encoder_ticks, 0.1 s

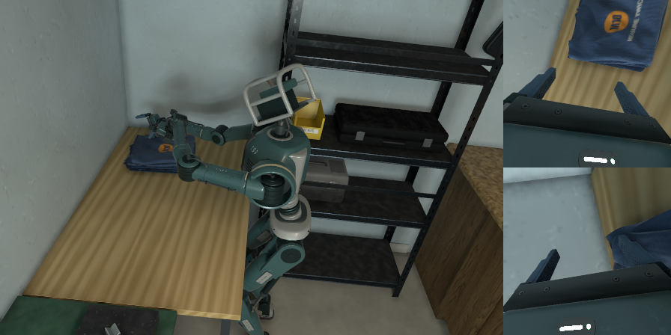R joints 55 25 9 29 25 -21 -115, 738 -560 910, 87 -30 -38, -38 6 -92, 108. L joints 90 -9 -82 66 66 -64 -10, 543 -213 1044, 46 -44 -77, -89 -14 -44, 108. Torso joints 391. Base. Camera 136 1404 2025, -1 -83 -55, -99 -5 9
2673,2335,2152,2379,2338,1805,744,108,3073,1946,1110,2803,2795,1323,1939,108,391,0,0,2048

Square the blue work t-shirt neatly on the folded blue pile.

2689,2335,2146,2348,2355,1821,725,108,3073,1944,1110,2800,2795,1323,1938,108,391,0,0,2048
